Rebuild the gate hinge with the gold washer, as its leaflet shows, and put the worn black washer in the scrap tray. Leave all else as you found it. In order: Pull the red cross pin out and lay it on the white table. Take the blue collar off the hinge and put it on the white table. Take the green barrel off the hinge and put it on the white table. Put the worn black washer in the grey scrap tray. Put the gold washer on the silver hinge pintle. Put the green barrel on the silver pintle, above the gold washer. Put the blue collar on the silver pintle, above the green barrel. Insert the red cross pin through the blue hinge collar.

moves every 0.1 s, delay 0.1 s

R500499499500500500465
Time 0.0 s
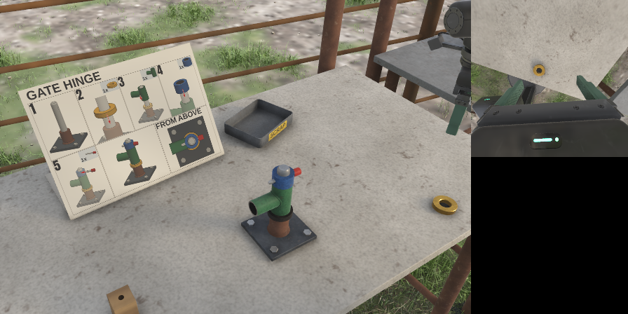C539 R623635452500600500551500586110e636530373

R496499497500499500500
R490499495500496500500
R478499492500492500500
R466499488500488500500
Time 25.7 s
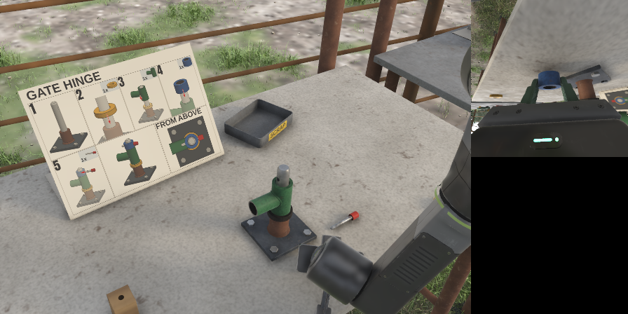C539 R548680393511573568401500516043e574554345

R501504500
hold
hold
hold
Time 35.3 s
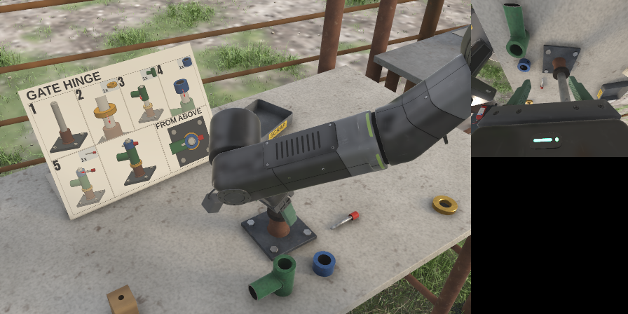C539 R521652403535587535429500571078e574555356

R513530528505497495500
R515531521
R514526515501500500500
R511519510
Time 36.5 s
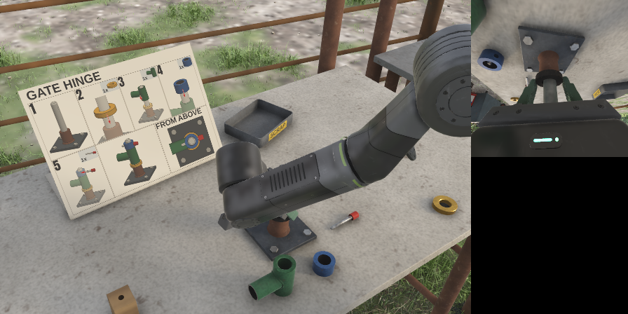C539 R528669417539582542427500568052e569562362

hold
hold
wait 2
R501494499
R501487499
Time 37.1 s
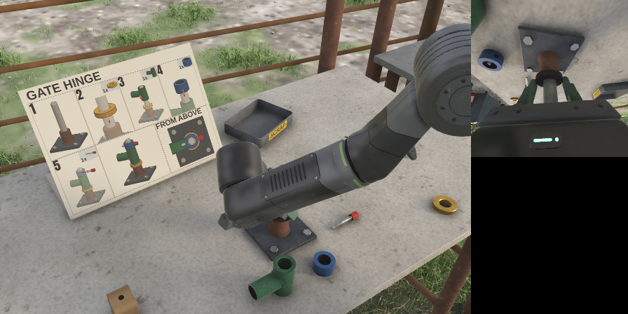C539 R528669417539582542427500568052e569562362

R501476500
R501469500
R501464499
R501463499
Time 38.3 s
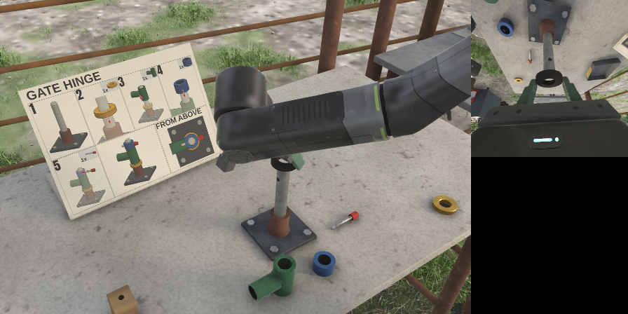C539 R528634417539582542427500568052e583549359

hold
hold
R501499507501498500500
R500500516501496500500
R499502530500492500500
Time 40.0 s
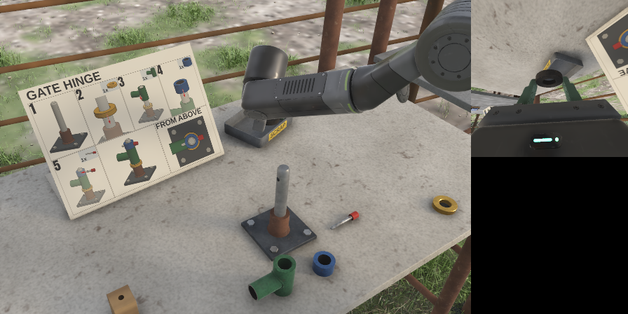C539 R522651483506582557400501509052e579567393

R496518549501485501500
R496518549500485501500
R496518548501485501500
R497516542501486500500
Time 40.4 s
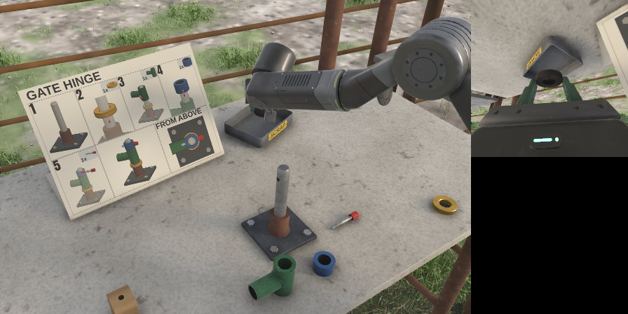C539 R520660505492582556401500486052e579580407

R497513535501488500500
R497508524500492501500
R499504514500495501500
R499500505
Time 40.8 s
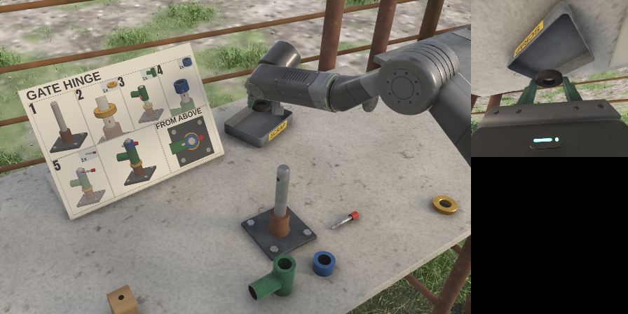C539 R519666519484582555404500471052e579591414

hold
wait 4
R500498498
hold
R500498498
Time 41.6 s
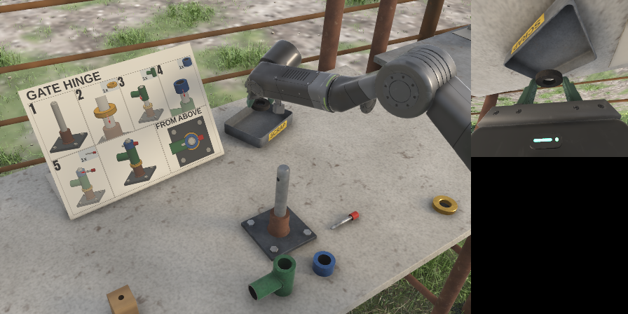C539 R519666519483582555405500470052e579591414

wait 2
R501503496
R502509494
R503519493
R502526493
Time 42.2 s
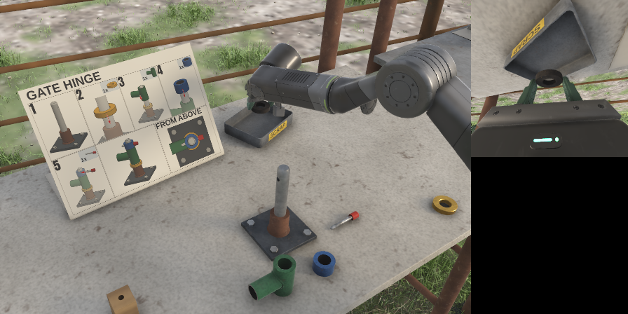C539 R519670518483582555405500470052e578591414

R501526495
R501521498
R501515499
R501510499500500500514
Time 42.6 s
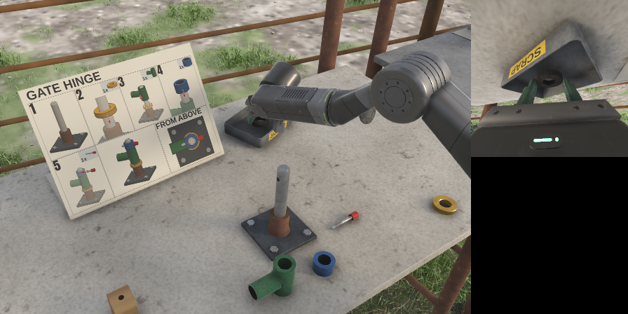C539 R519681517483582555405500470052e577596415

hold
hold
hold
hold
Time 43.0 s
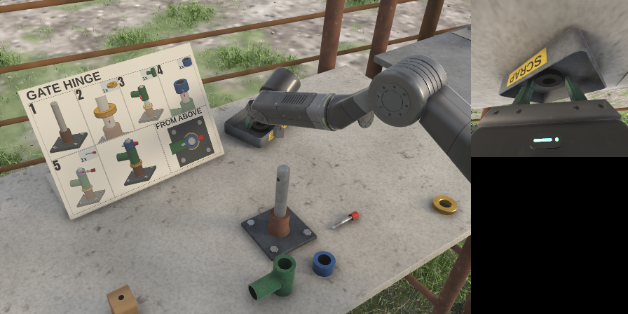C539 R519682517483582555405500470066e577596415

R500500499
hold
hold
hold
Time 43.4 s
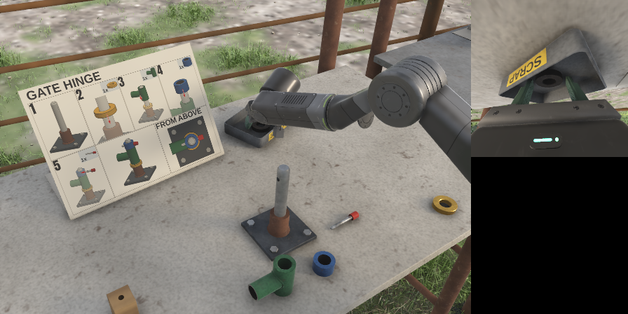C539 R519683517483582555405500470066e577597416

R501492498
R501484498
R501472499
R502466499501500500512
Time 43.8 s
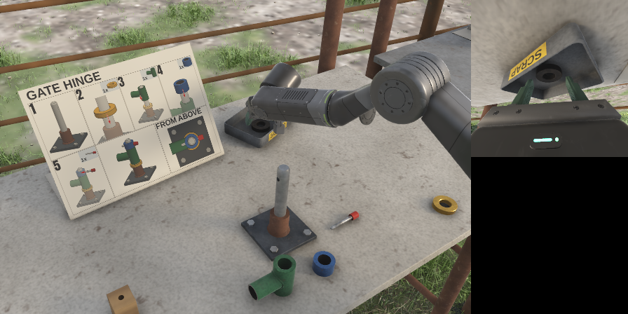C539 R520677517483582555405500470066e578593415

R509469499501502500500
R518481498500504500500
R530491492499507500500
R539496484500510500500
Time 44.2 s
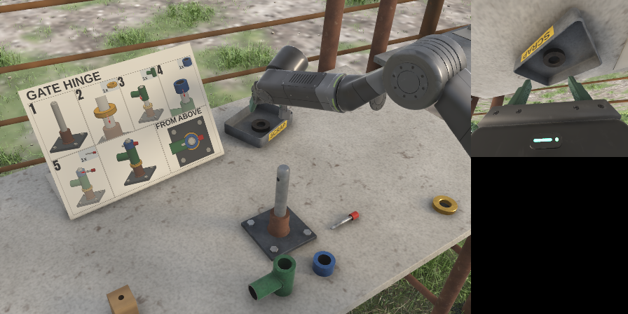C539 R527668516486582556403500476078e582583412

R544498475500512500500
R545500469500513500500
R544500467500513499500
R543500466500512499500
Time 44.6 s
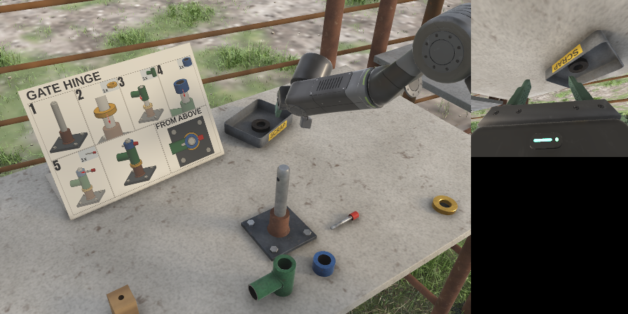C539 R546668504497582558400500494078e590568407

R543500465500512500500
R544500464500513500500
R543500464500513500500
R542500464500512500500
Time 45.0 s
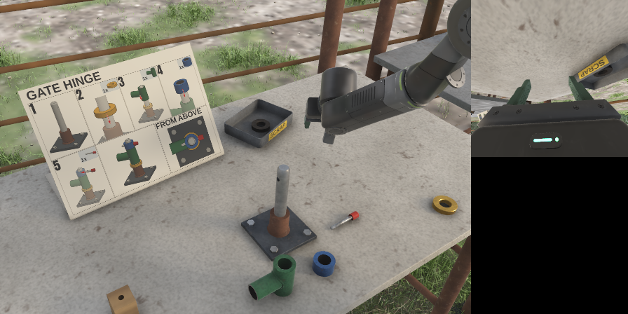C539 R565668489507581558401500513078e597557400

R542500464499512500500
R543500464499513500500
R543500464500513499500
R542501464500513499500
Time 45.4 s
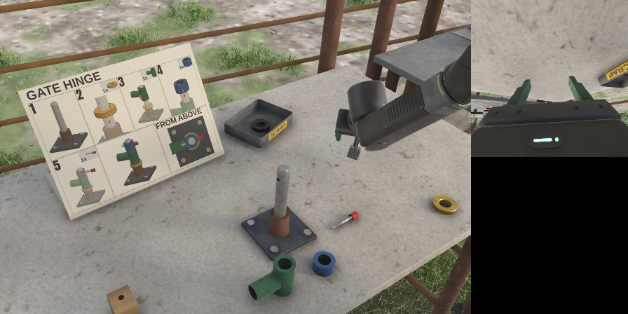C539 R584668474518582555405500531078e604549395

R542501464500512500500
R543500464500512500500
R543500463500513500500
R542500463499513500500
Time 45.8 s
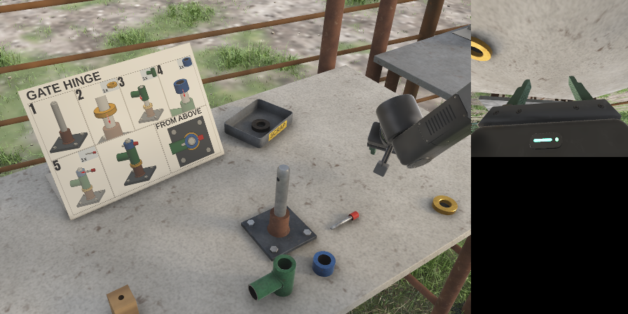C539 R602669458527581551412499548078e611543389

R542500464499512500500
R541500465500512500500
R537500468500511499500
R530500473500509499500
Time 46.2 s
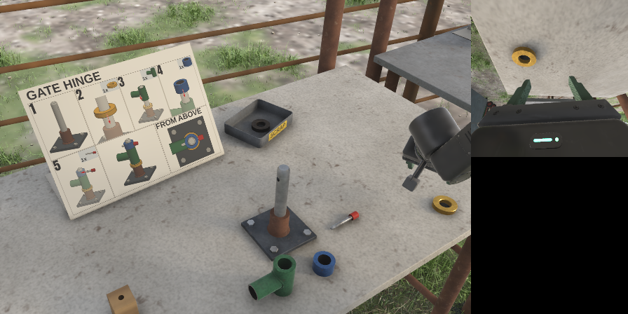C539 R620669443536582546422499562078e617538385

R521500481500506500500
R513500488499504500500
R506500494
R502500498
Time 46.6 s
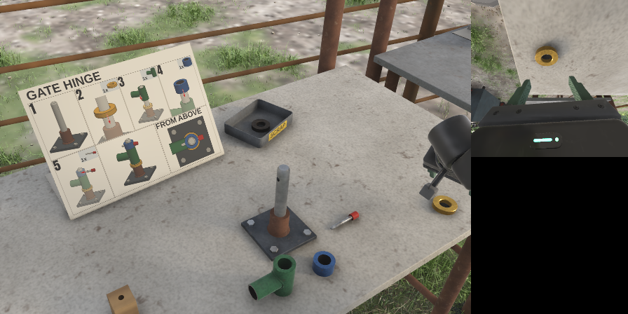C539 R626669438539582543426500567078e619537383

hold
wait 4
R500500500
hold
hold
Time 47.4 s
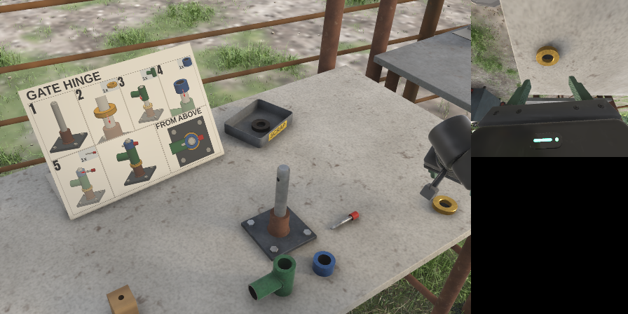C539 R626669438539582542426500567078e619537384

R500500499
hold
R500501499
R500504499
R500509498
R501518498
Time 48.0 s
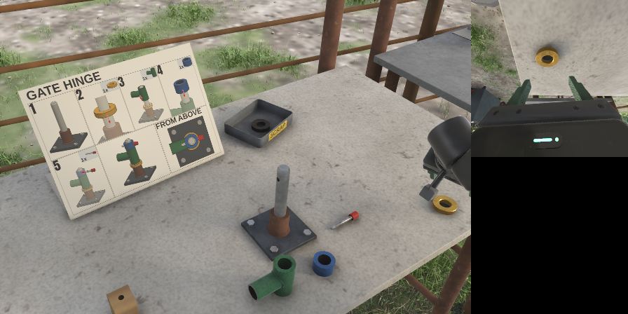C539 R626670438539582543426500567078e618538386

R501525499
R500525499
R500520499
R500514499
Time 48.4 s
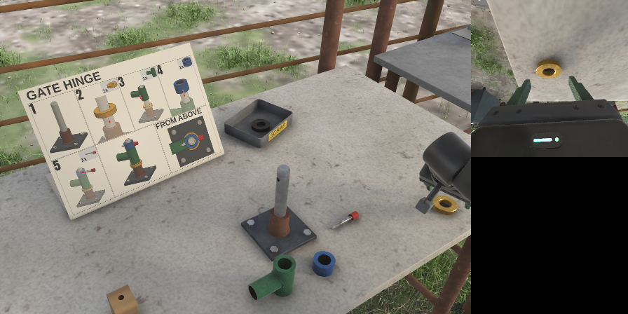C539 R626681438539582542426500567078e614545396

R500509499
R500504499
hold
hold
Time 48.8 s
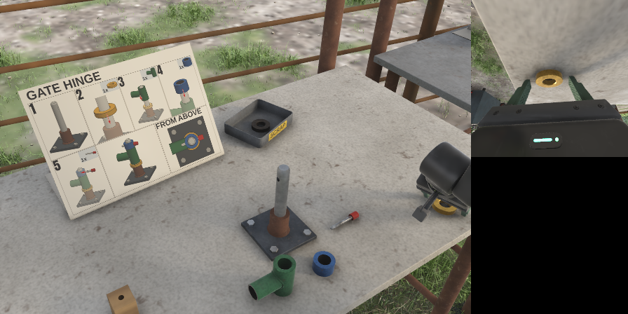C539 R626684438539582542426500567078e613547399

R500499499500501500460
R500500499500501500460
R500500499500500500460
R501499499500500500460
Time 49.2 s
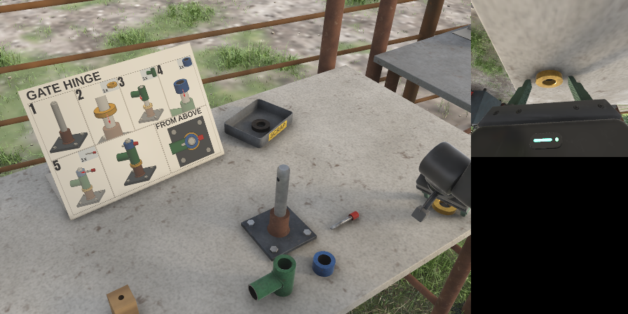C539 R626684437539582542427500568054e613548399

R501499499500500500460
R500499500501500500490
R500499499501500500490
R500499499500500500490
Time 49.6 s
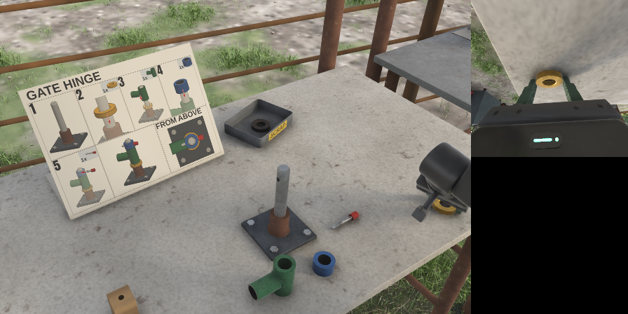C539 R626684438539582542427500568054e613548399

hold
hold
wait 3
R500494499
R500488499
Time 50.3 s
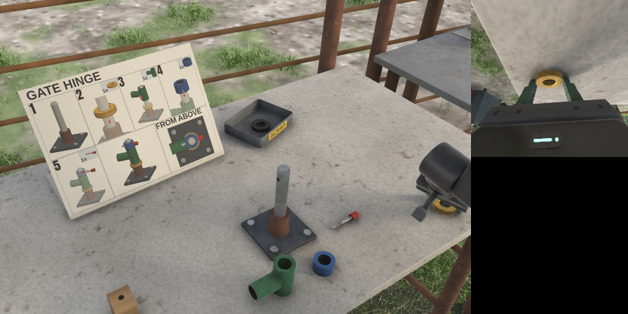C539 R626684438539582542427500568054e613547398

R501482498
R501477498
R500480499
R500487499
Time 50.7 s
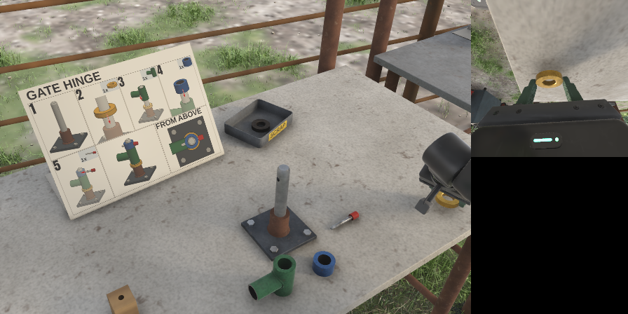C539 R626676437539582542427500568054e616541390

R500494500
hold
hold
hold
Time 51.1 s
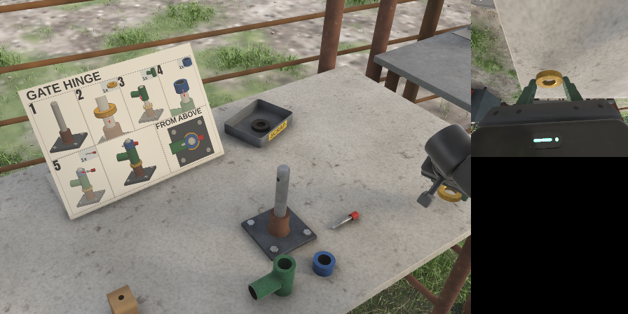C539 R626674438539582542427500568054e617540388

R494496497
R486492496
R474486494
R464480492
